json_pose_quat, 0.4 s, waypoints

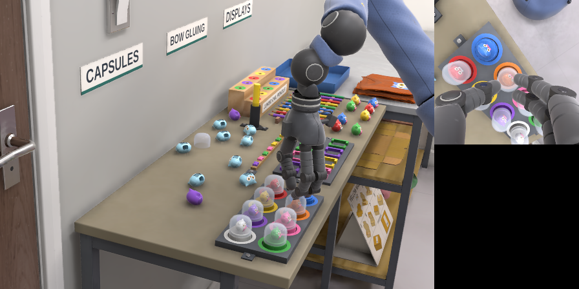R 478 -455 859, 1 0 -100, 33 94 0, 19, tips 0 -21 176, 15 21 178, -15 20 178. Base. Camera 1520 265 1452, -68 -63 -37, -69 72 5
{"arm": {"position": [0.478, -0.455, 0.859], "rotation": [0.004, 0.169, 0.986, 0.000], "gripper": 0.019, "thumb": [0.000, -0.021, 0.176], "index": [0.015, 0.021, 0.178], "middle": [-0.015, 0.020, 0.178]}, "base": [0.000, 0.000, 0.000]}

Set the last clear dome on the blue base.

{"arm": {"position": [0.427, -0.600, 0.870], "rotation": [0.004, 0.169, 0.986, -0.002], "gripper": 0.052, "thumb": [0.000, -0.038, 0.177], "index": [0.015, 0.036, 0.178], "middle": [-0.015, 0.036, 0.178]}}
